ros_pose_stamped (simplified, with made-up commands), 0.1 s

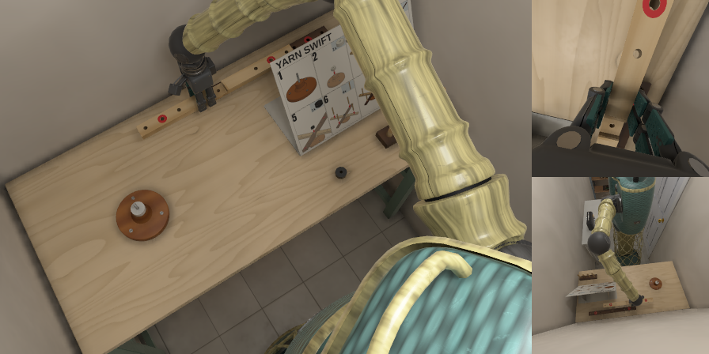R 843 -188 930, 0 0 -100, 99 -11 0, 36. Base. Camera 164 101 2116, 31 -22 -93, -62 -78 -2
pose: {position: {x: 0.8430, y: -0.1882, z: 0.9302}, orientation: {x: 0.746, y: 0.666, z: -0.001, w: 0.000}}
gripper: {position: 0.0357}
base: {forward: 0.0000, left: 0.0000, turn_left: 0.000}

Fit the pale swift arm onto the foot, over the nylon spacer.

pose: {position: {x: 0.8418, y: -0.1359, z: 0.9388}, orientation: {x: 0.745, y: 0.667, z: 0.000, w: 0.001}}
gripper: {position: 0.0010}
